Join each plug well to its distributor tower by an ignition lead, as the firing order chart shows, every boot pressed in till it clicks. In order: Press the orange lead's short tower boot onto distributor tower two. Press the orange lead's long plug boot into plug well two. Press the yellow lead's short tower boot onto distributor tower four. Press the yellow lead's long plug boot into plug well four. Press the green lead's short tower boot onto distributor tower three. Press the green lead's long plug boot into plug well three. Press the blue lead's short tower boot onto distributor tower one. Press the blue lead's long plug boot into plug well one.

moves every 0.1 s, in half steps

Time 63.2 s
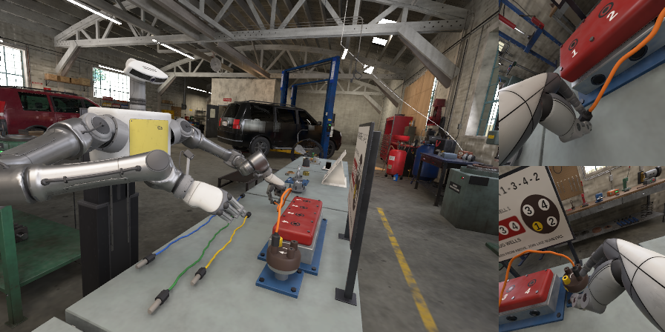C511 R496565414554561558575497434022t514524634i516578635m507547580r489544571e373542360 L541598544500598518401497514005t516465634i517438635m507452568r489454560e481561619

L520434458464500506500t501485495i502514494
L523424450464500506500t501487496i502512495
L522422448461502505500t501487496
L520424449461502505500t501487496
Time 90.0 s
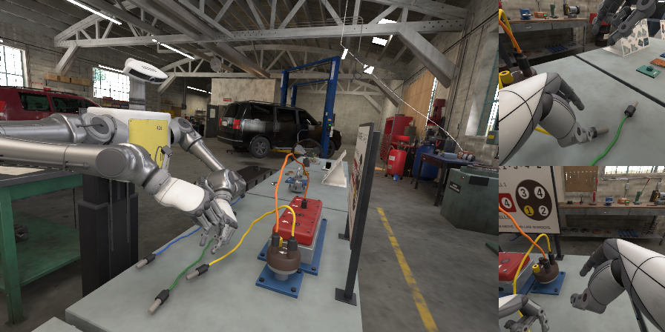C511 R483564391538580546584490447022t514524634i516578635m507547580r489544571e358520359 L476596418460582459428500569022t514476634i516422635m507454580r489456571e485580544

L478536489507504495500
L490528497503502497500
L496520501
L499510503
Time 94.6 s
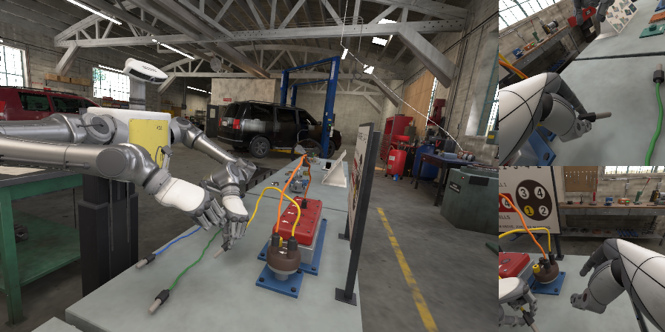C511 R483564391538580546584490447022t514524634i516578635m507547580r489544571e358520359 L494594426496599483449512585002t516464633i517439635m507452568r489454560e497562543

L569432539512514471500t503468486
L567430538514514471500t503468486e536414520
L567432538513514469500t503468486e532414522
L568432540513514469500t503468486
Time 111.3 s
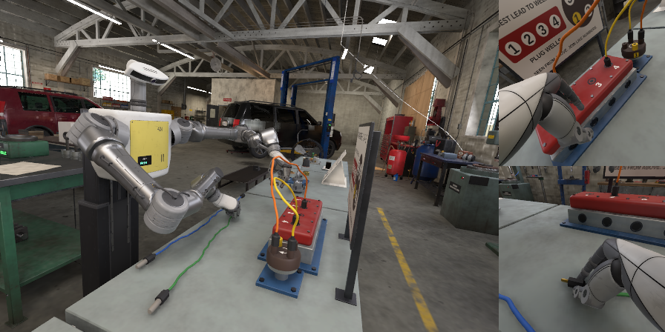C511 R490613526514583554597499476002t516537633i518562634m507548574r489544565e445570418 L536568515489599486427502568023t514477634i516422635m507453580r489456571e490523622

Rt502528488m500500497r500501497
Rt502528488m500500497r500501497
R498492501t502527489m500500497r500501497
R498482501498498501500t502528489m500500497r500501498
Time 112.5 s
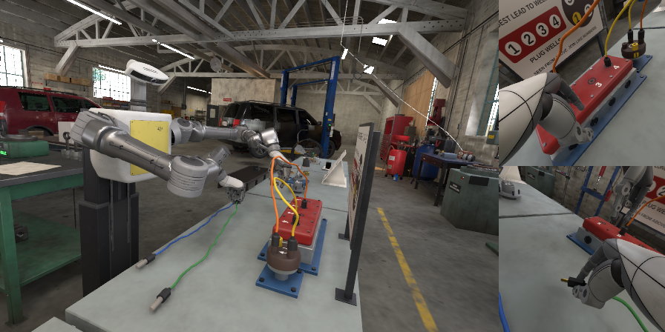C511 R494595522512597523599487503002t516537633i518562634m507549568r489546560e458544423 L536568515489598486427502568023t514477634i516422635m507453580r489456571e490523622

R517460463476474494500t503527488
R523462454476472494500t503527488
R526464447477472496500t503527488
R528464439479472496500t503527488
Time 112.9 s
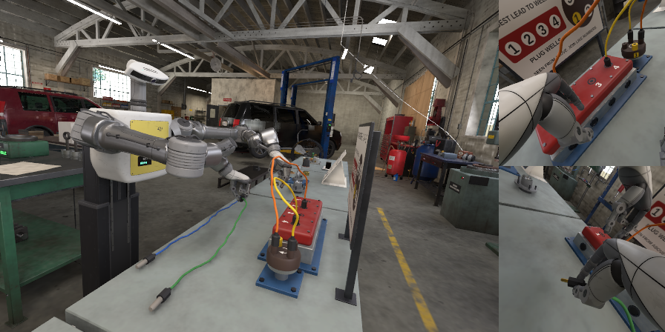C511 R499587512512599508596486525002t517537633i518562634m507549568r489546560e458529416 L536568515489598486427502568023t514477634i516422635m507453580r489456571e490523622

R529466432479470496500t503527488
R529470428479470496500t503527488
R530470425478472494500t503527488e472456451
R529472422476474494500t503527488
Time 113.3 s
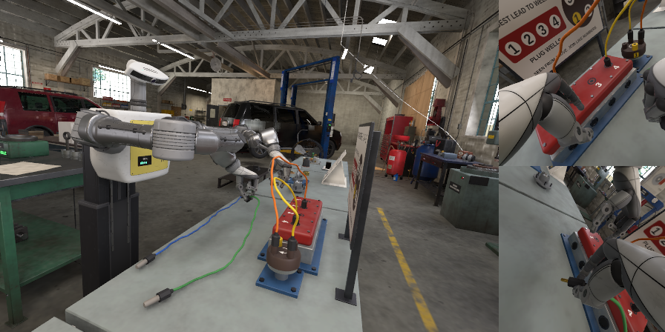C511 R507580496516598495587488548002t517537633i518562634m507549568r489546560e453517405 L536568515489598486427502568023t514477634i516422635m507453580r489456571e490523622

R530476419475476493500t503527488
R530476419473478491500t503527488
R529480417470480490500t503527489
R529484415471482488500t503527489
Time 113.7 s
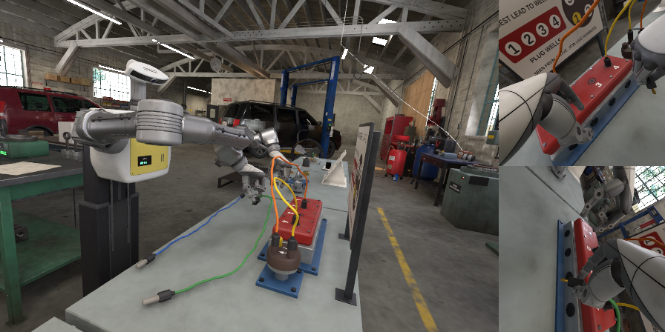C511 R514576477525594478577494563002t516537633i518562634m507549568r489546560e447507397 L536568515489598486427502568023t514477634i516422635m507453580r489456571e490523622

R527488412471486486500t503527488
R528492407468488485500t503527488
R528498407468492485500t503527488
R527504405471496481500t503527488e480468487
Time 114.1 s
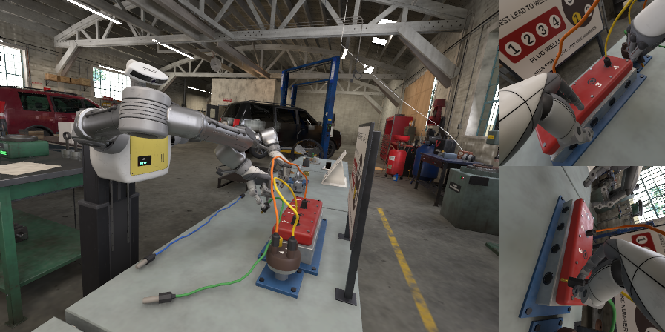C511 R522575457538584460572500570002t516537633i518562634m507549568r489546560e441502391 L536568515489598486427502568023t514477634i516422635m507453580r489456571e490523622

R528508403473500481500t503527488e487454501
R527510405475504480500t503527488e490478497
R528512407477508479500t503527488
R529514406479510480500t503527489
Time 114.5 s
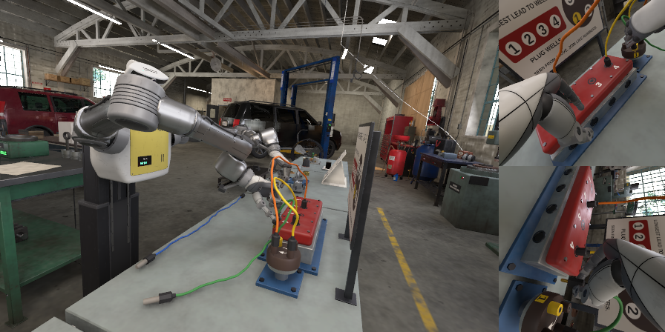C511 R529577435548568445574502567002t517537633i518562634m507549568r489546560e437498389 L536568515489598486427502568023t514477634i516422635m507453580r489456571e490523622

R531506415482510481500t503527489
R531494432484508483500t503527488
R530484451488506487500t504527488
R525480471493504492500t504527488
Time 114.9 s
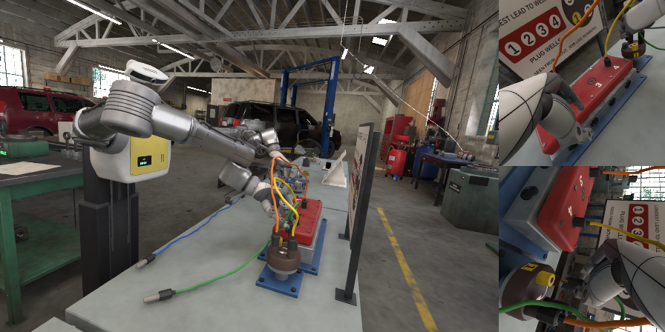C511 R537575422552557436578500563002t517537633i518562634m507549568r489546560e436501386 L536568514489599486427502568023t514477634i516422635m507453580r489456571e490523622

R519484482t504527488
R513494488499502498500t504527488
R507498491t504527488
Rt504527488
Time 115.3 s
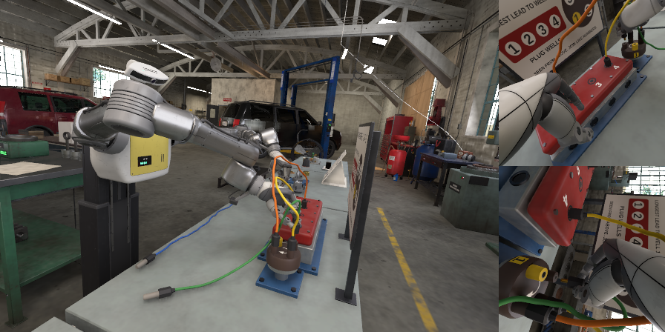C511 R540574419551556435578500562003t516537633i518563635m507549568r489546560e437501387 L536568515489599486427502568023t514477634i516422635m507453580r489456571e490523622

R497498499t504528488
Rt504528488
Rt504528488
Rt505528488i505471486
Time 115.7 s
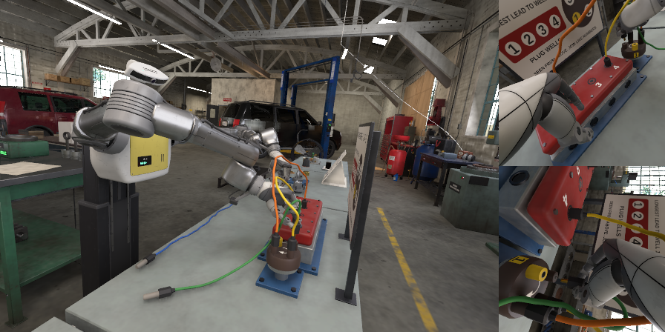C511 R540574419552556435578500562005t516536633i518564635m507549568r489546560e437501387 L536568515489599486427502568023t514477634i516422635m507453580r489456571e490523622

Rt505529488
R497500499
R497502499500500496500
R496506500501500493500t505530487
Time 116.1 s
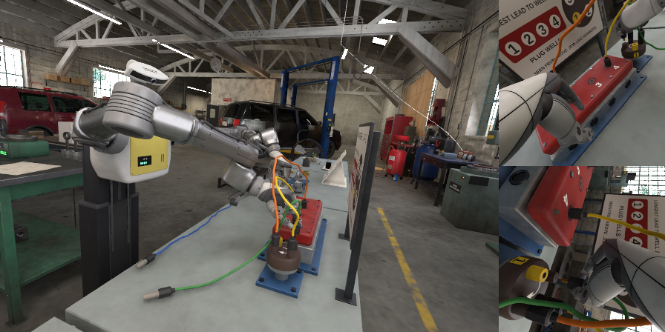C511 R540575419553555435578498562006t516534634i517565635m507549568r489546560e437502387 L536568515489598486427502568023t514477634i516422635m507453580r489456571e490523622

R496506500501500491500t505531487
R496506501501500491500t505531487
R496508501t505531487
R497508499t505531487
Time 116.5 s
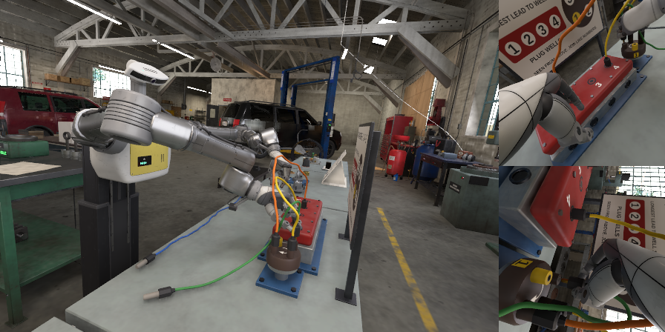C511 R540576420555553436578494562007t516534634i517566635m507549568r489546560e436505385 L536568515489599486427502568023t514477634i516422635m507453580r489456571e490523622

R497508499t505531487
R497510499t505531487
R497510499t505531487
R497512499t505531487
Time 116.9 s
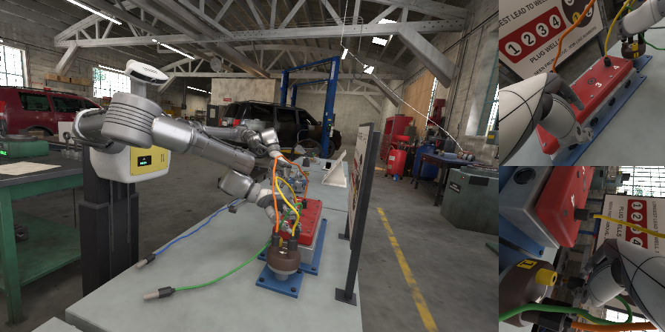C511 R540579420555553436578495562007t516534634i517565635m507549568r489546560e437507385 L536568515489599486427502568023t514477634i516422635m507453580r489456571e490523622

R497512499t505531487
R497514499t505531487
R497516499502500499500t505531487
R499514498t505531487
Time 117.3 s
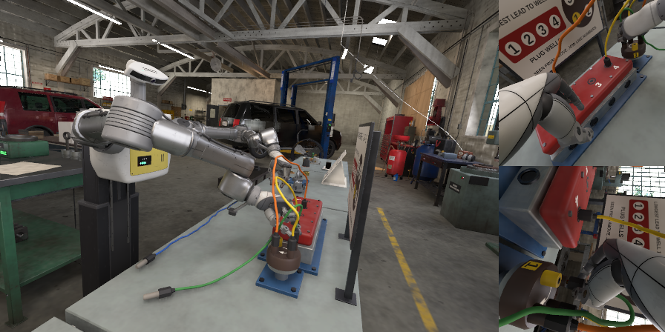C511 R540580420555553436578494562007t516534634i517565635m507549568r489546560e437509385 L536568515489599486427502568023t514477634i516422635m507453580r489456571e490523622

R497516499t505531487
R497520499t505531487
R499524498t505531487
R499528496t503531487i506469485
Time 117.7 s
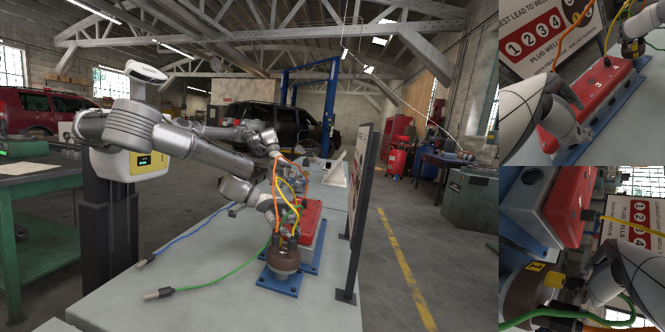C511 R540582420555553436578494562007t516533633i517565635m507549568r489546560e437510386 L536568515489599486427502568023t514477634i516422635m507453580r489456571e490523622

R499524496t503531487
R497528499t503531487e499530496
R498534501t503531487e490562487 Le503502497
R497538499t503532487e478592478
